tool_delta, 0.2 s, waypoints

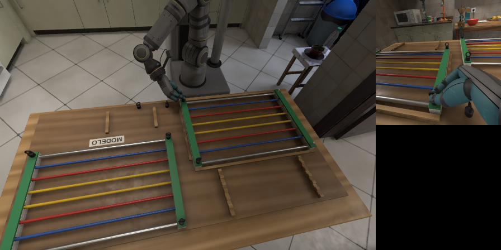R 14 551 528, 75 65 8, 3 9 -100, 0, tips 12 33 105, 14 44 106, 5 37 58. Base. Camera 612, 5 82 58, 100 -6 0

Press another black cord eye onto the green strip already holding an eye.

R513500466501499499512t500490499i498512498m500500504 B500501500
